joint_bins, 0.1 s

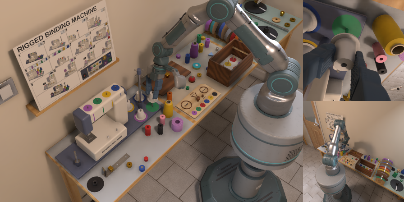R joints -36 43 103 35 38 -99, 427 394 117, -20 30 -93, -95 -28 12, 30. Torso joints 188. Base. Camera -546 1018 1341, 57 -36 -74, -53 -85 0

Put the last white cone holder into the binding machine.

128 133 127 131 125 125 64 128 128 128 128
